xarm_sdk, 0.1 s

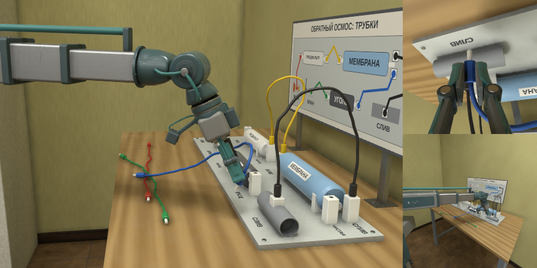R 342 -729 952, 19 -38 -91, 89 45 0, 13. Base. Camera -339 -1092 1209, 81 54 -22, 55 -83 1
arm.set_servo_cartesian([342.0, -728.6, 951.9, -179.9, 25.0, 116.9])
arm.set_gripper_position(112)
base.move(0.0, 0.0, 0.0)

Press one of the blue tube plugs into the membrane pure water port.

arm.set_servo_cartesian([379.7, -742.0, 955.9, -180.1, 30.5, 105.3])
arm.set_gripper_position(0)
base.move(-0.2, -0.2, 0.0)
